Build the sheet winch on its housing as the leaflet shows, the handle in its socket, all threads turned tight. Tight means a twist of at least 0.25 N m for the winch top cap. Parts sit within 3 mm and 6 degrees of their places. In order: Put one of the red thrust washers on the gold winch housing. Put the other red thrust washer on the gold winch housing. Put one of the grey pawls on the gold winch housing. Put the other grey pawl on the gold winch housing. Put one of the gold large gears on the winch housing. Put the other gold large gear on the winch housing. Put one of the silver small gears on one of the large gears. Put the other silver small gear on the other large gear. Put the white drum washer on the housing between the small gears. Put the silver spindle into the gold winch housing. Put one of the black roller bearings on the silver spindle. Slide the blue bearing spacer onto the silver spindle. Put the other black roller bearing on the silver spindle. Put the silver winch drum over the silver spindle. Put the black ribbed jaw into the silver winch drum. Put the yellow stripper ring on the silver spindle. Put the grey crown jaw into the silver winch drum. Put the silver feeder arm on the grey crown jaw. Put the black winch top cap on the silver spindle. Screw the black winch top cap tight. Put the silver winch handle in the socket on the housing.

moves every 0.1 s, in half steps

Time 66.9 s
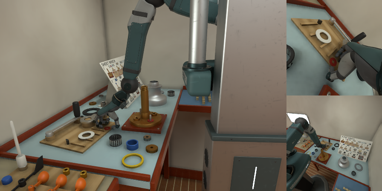C518 R461599449500600500402500518025t516519607i516575607m506543574e517463442

hold
Rt501504500i501496501
hold
Rt501504500i501496501
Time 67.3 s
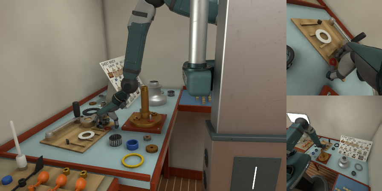C518 R461599449500600500402500518021t517522607i517571607m506543574e517463442

Ri500495500
Ri500495500
Rt500503500i500495500
Rt500503500i500496501
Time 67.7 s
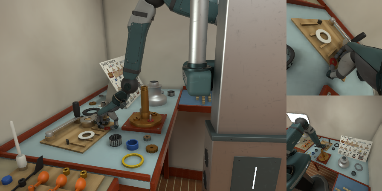C518 R461599449500600500402500518015t517525607i517566607m506543574e517463442

Rt500503500i500496501
Rt500499500i500499500
Rt500502499i500498499m500500498
Ri500497498m500500497
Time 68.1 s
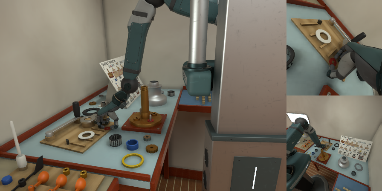C518 R461599449500600500402500518014t517525607i517565607m506543573e517463442

Rt501504499i501496499m500500497
Rt500503499m500500497
Rm500500497
Rm500500497
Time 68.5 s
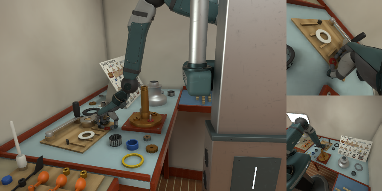C518 R461599449500600500402500518014t517526607i518566608m506544569e517463442

R500500500
R500492500m500500497
R500480500
R500464500
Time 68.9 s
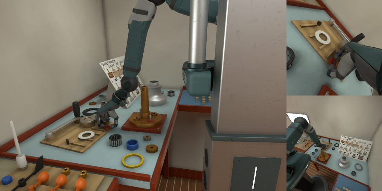C518 R461596449500600500402500518014t517526607i518566608m506544566e518461442

R500452500m500501498
R501440498
R500432500
R502442501
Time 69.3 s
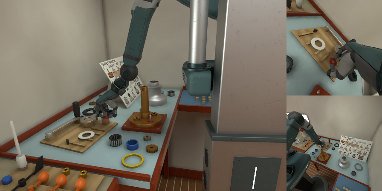C518 R461583449500600500402500518014t517526607i518566608m506545564e524451441

R500460500
R500480500
hold
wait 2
R500498500
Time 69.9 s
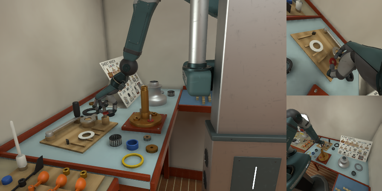C518 R461580449500600500402500518014t517526607i518566608m506545564e526447440

R500490500e500490500
R500480500e500480500
R500470500e498470499
R501462498e500462500
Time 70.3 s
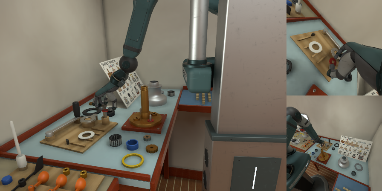C518 R461576449500600500402500518014t517526607i518566608m506545564e527444440

R500452500e503454499
R500446500e506450499
R500452500e503454499
R501458498e500458500
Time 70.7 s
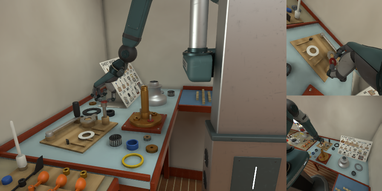C518 R461566449500600500402500518014t517526607i518566608m506545564e527434440

R500458500e500458500
R500456500e500456500
R500456500e500456500
R500458500e500458500
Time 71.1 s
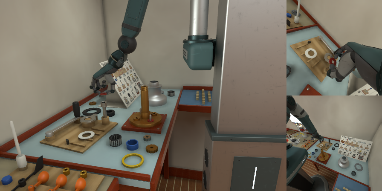C518 R461557448500600500402500518014t517526607i518566608m506545564e527425440

R500460500e500460500
R502458501e500458500
R502454501e500456500
R500456500e498456499
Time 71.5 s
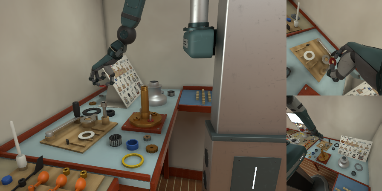C518 R461548449500600500402500518014t517526607i518566608m506545564e528416440

R501458498e498458499
R501458498e498458499
R500454500e500456500
R500454500e500454500
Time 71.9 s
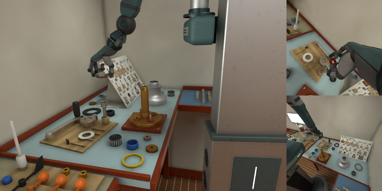C518 R461539448500600500402500518014t517526607i518566608m506545564e527406440

R500454500e500456500
R500458500e500458500
R500460500e500460500
R500460500e500460500
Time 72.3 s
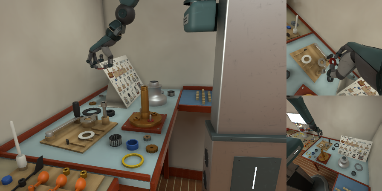C518 R461530448500600500402500518014t517526607i518566608m506545564e527398440

R500462500e497462501
R500470500e493466500
R503482499e493478500
R503492499
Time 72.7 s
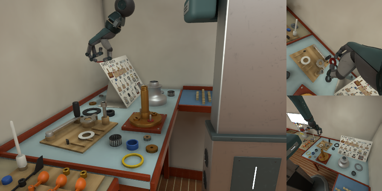C518 R461523448500600500402500518014t517526607i518566608m506545564e526391440

hold
R500498500
hold
hold
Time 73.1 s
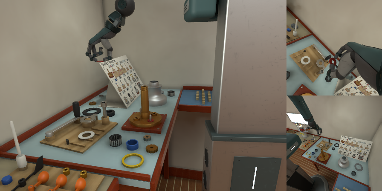C518 R461523448500600500402500518014t517526607i518566608m506545564e526391440

R500498500 B500500504
B500500516
B500500534
R499498497 B500500551
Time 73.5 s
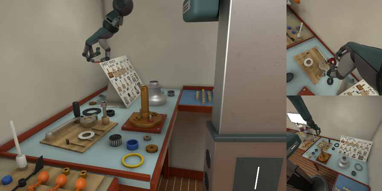C518 R459523440500600500401500512014t517526607i518566608m506545564e525391437

B500500563
R499500497 B500500569
R501500498 B500500569
B500500563
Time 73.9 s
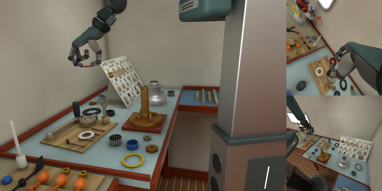C518 R456523413500600500400500492014t517526607i518566608m506545564e522391424

B500500553
B500500538
R501498503 B500500520
B504500506
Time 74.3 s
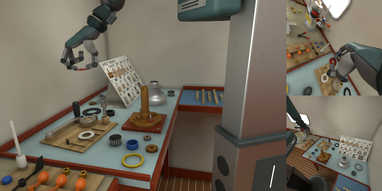C518 R457523400500600500401500483014t517526607i518566608m506545564e521391416

R501500503 B513500499
B527500498
B540500499
Ri501495497 B551500499
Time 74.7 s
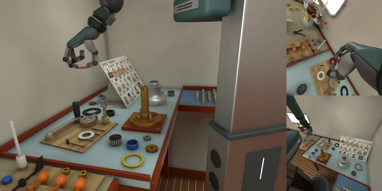C518 R454523413500600500401500483014t517526607i518566608m506545564e519391426

B558500500
B564500500
B566500500
B563500500
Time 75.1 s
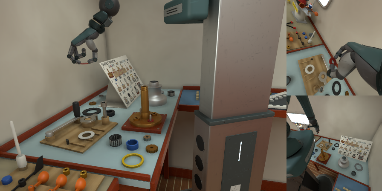C518 R447523439500600500401500483014t517526607i518566608m506545564e513391450

B558500500
B550500500
B540500500
B527500500
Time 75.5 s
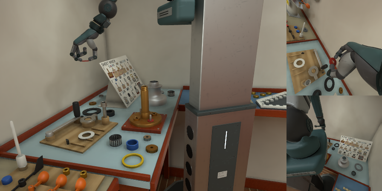C518 R443523458500600500401500483014t517526607i518566608m506545564e507391471

B514500500
B504500505
B499500519
B499500537
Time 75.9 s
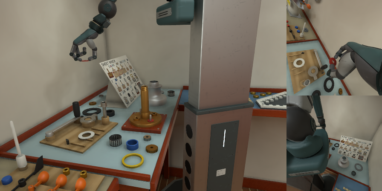C518 R443523455500600500402500480014t517526607i518566608m506545564e507391473

R500500500 B500500553
R500500500 B501500563
B500500569
R501498498 B500500570
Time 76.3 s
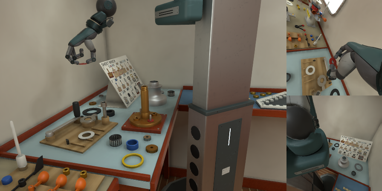C518 R448523431500600500407500462014t517526607i518566608m506545564e507391461

R501498498 B500500567
B500500558
B500500545
R501500503 B500500528
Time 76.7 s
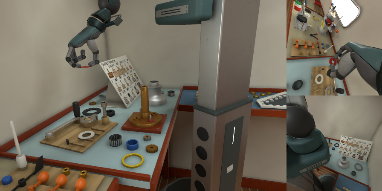C518 R456523411500600500414500448014t517526607i518566608m506545564e510391449

hold
R498500503
hold
hold
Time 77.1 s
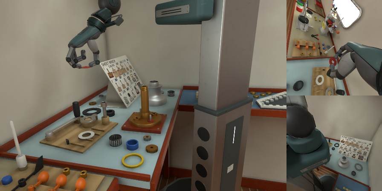C518 R456523410500600500415500448014t517526607i518566608m506545564e511391448

hold
R501500503
R504506517502502497500
R506516536504506493500
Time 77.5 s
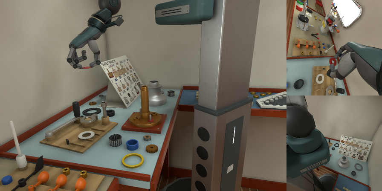C518 R457524413502600501414502449014t517526607i518566608m506545564e510391449

R511532566506512490500
R517548590507516485500
R522560605508520484500
R523568611508520484500
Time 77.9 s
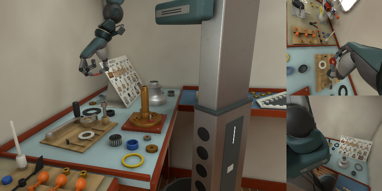C518 R461535431512599505409513460014t517526607i518566608m506545564e505394454

R527574608508520484500
R531578606507520485500
R536580602505520489500
R540582595503520492500
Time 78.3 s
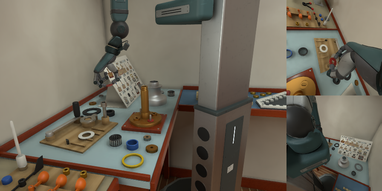C518 R469551452523597506406523474014t517526607i518566608m506545564e495404462

R549588589501520498500
R557590582500518504500
R570590574498516511500
R580586561498514518500
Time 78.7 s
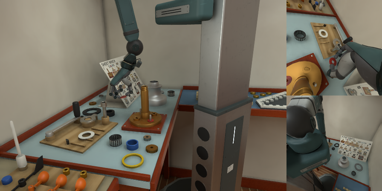C518 R481570467519598502403519486014t517526607i518566608m506545564e486422471

R589578546496510526500
R590564530497506528500
R570544515497502524500
R542526507499500516500
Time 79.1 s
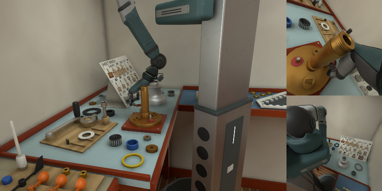C518 R497582472502600500401502490014t517526607i518566608m506545564e484448475

R517512503
hold
hold
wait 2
R500508500
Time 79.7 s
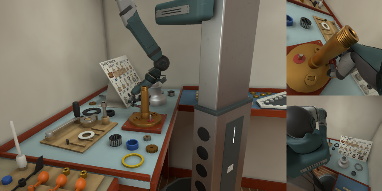C518 R498583473500600500401500490014t517526607i518566608m506545564e484452475

R502514501
R502516501
R502512501
R500506500499500502500
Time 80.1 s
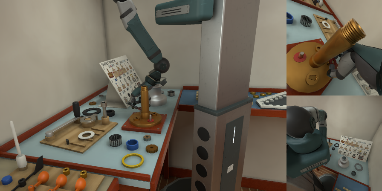C518 R498586473500600500401500490014t517526607i518566608m506545564e484455475

R500502500
hold
hold
R500506500
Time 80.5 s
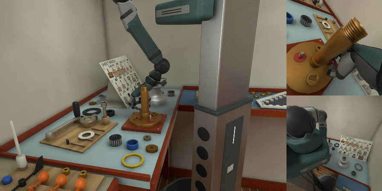C518 R498586473500600500401500490014t517526607i518565607m506545564e485455475

R500514500
R500520500
R500520500
R500520500
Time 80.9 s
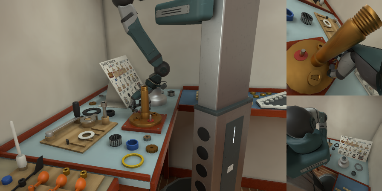C518 R498590473500600500401500490014t517526607i518565607m506545564e485459475

R500518500
hold
hold
hold
Rt500501499i500498499
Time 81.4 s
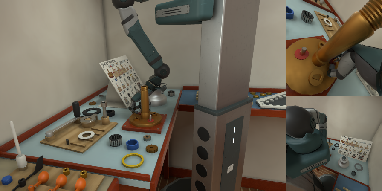C518 R498592473500600500401500490014t517526607i518565607m506545564e486461475

Rt499500500i500499500
Rt500498500i500502500
Rt500495500i500505500
Ri499507500m500499502
